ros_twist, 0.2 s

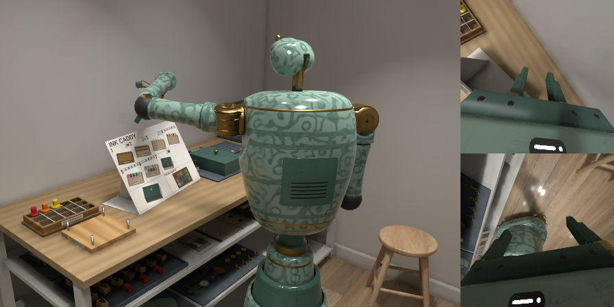R 351 -216 691, 0 0 -100, 0 -100 0, 110. L 479 590 1116, 2 60 -80, 100 -3 0, 36. Base. Camera -1336 393 1573, 94 -11 -32, -11 -99 2

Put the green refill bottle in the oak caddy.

right_twist: {linear: {x: 0.000, y: 0.000, z: 0.000}, angular: {x: 0.00, y: 0.00, z: 0.00}}
right_gripper: {position: 0.110}
left_twist: {linear: {x: 0.000, y: 0.000, z: 0.000}, angular: {x: 0.00, y: 0.00, z: 0.00}}
left_gripper: {position: 0.036}
cmd_vel: {linear: {x: 0.029, y: -0.019}, angular: {z: -0.01}}
